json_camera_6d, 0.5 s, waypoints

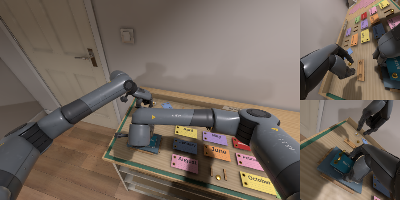R -28 192 638, -1 74 67, 25 -65 72, 54, tips 17 12 123, 27 82 125, 6 82 124, -13 42 57. L -27 45 686, 0 73 68, -97 17 -18, 7, tips 17 -29 123, 25 -63 125, 6 -44 75, -13 -40 67. Base. Camera 624, 0 -73 -68
{"right": {"position": [-0.028, 0.192, 0.638], "rotation": [-0.968, -0.176, 0.179, 0.251, -0.652, 0.716], "gripper": 0.054, "thumb": [0.017, 0.012, 0.123], "index": [0.027, 0.082, 0.125], "middle": [0.006, 0.082, 0.124], "ring": [-0.013, 0.042, 0.057]}, "left": {"position": [-0.027, 0.045, 0.686], "rotation": [0.251, 0.659, -0.709, -0.968, 0.173, -0.182], "gripper": 0.007, "thumb": [0.017, -0.029, 0.123], "index": [0.025, -0.063, 0.125], "middle": [0.006, -0.044, 0.075], "ring": [-0.013, -0.040, 0.067]}, "base": [0.000, 0.000, 0.000]}

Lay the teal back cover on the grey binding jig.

{"right": {"position": [-0.028, 0.194, 0.640], "rotation": [-0.968, -0.176, 0.178, 0.250, -0.652, 0.716], "gripper": 0.060, "thumb": [0.017, 0.007, 0.123], "index": [0.027, 0.085, 0.125], "middle": [0.006, 0.085, 0.124], "ring": [-0.013, 0.041, 0.057]}, "left": {"position": [-0.026, 0.045, 0.686], "rotation": [0.251, 0.659, -0.709, -0.968, 0.173, -0.182], "gripper": 0.008, "thumb": [0.017, -0.029, 0.123], "index": [0.025, -0.063, 0.125], "middle": [0.006, -0.044, 0.074], "ring": [-0.013, -0.040, 0.066]}, "base": [0.000, 0.000, 0.000]}
